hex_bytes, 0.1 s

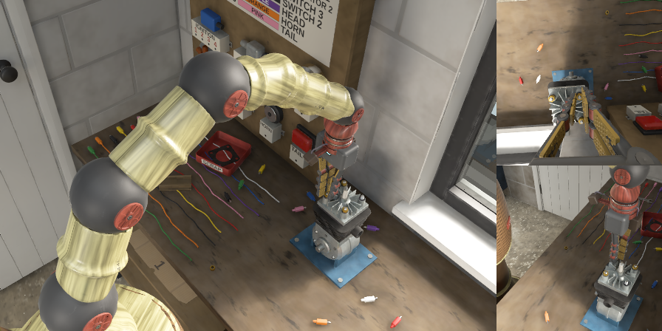R 217 1048 897, 0 100 0, -62 0 78, 12. Base. Camera 1306, 1 73 68, 100 -2 0

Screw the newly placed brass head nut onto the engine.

8027FC8007FD805AC9F29800800800
